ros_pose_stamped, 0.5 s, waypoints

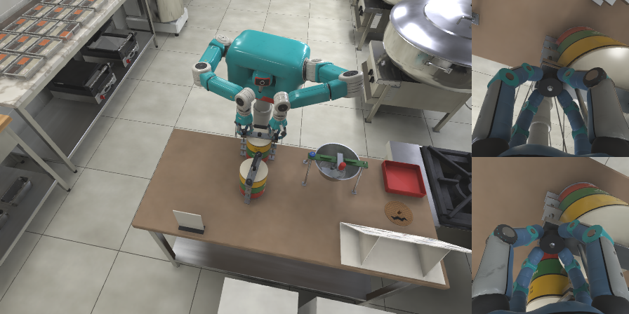R 450 51 197, 0 0 -100, 19 98 0, 29, tips 0 -19 123, 21 0 124, 0 23 123, -21 0 123. L 411 206 197, 1 0 -100, 98 -19 1, 27, tips 0 20 124, 21 0 124, 0 -20 124, -21 0 124. Base. Camera 1275 384 1201, -53 -24 -81, -42 91 0
right_pose: {position: {x: 0.4498, y: 0.0507, z: 0.1970}, orientation: {x: 0.094, y: 0.996, z: 0.001, w: 0.001}}
right_gripper: {position: 0.0287}
right_thumb: {thumb_x: 0.0000, thumb_y: -0.0194, thumb_z: 0.1230}
right_index: {index_x: 0.0210, index_y: 0.0000, index_z: 0.1235}
right_middle: {middle_x: 0.0000, middle_y: 0.0227, middle_z: 0.1234}
right_ring: {ring_x: -0.0207, ring_y: 0.0000, ring_z: 0.1233}
left_pose: {position: {x: 0.4114, y: 0.2062, z: 0.1969}, orientation: {x: 0.773, y: 0.635, z: 0.005, w: 0.002}}
left_gripper: {position: 0.0270}
left_thumb: {thumb_x: 0.0000, thumb_y: 0.0199, thumb_z: 0.1235}
left_index: {index_x: 0.0205, index_y: 0.0000, index_z: 0.1235}
left_middle: {middle_x: 0.0000, middle_y: -0.0205, middle_z: 0.1239}
left_ring: {ring_x: -0.0205, ring_y: 0.0000, ring_z: 0.1236}
base: {forward: 0.0000, left: 0.0000, turn_left: 0.000}

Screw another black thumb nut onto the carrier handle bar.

right_pose: {position: {x: 0.4492, y: 0.0505, z: 0.1969}, orientation: {x: 0.395, y: 0.919, z: 0.000, w: 0.001}}
right_gripper: {position: 0.0077}
right_thumb: {thumb_x: 0.0000, thumb_y: -0.0115, thumb_z: 0.1203}
right_index: {index_x: 0.0091, index_y: 0.0000, index_z: 0.1191}
right_middle: {middle_x: 0.0000, middle_y: 0.0107, middle_z: 0.1189}
right_ring: {ring_x: -0.0088, ring_y: 0.0000, ring_z: 0.1187}
left_pose: {position: {x: 0.4108, y: 0.2061, z: 0.1965}, orientation: {x: 0.929, y: 0.369, z: 0.003, w: 0.003}}
left_gripper: {position: 0.0071}
left_thumb: {thumb_x: 0.0000, thumb_y: 0.0108, thumb_z: 0.1196}
left_index: {index_x: 0.0077, index_y: 0.0000, index_z: 0.1182}
left_middle: {middle_x: 0.0000, middle_y: -0.0068, middle_z: 0.1180}
left_ring: {ring_x: -0.0076, ring_y: 0.0000, ring_z: 0.1181}
base: {forward: 0.0002, left: 0.0000, turn_left: 0.000}
